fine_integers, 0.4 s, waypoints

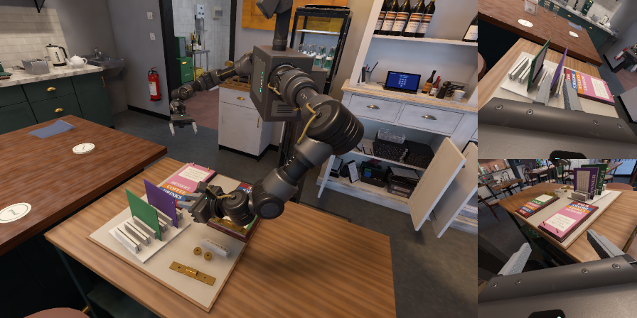R 505 -51 1004, -23 91 -35, 96 26 4, 110. L 467 540 1045, 73 -59 -36, -57 -81 16, 24. Base. Camera 405 1101 1546, -15 -84 -52, -99 14 6
50541,-5141,100352,-12158,-16429,-8928,11000,46721,53984,104482,21911,-5712,14201,2381,0,0,0

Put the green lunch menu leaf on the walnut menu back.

50529,-5152,100354,-12157,-16428,-8924,11000,50342,58174,102036,22815,-8408,13020,2381,-11,0,-3
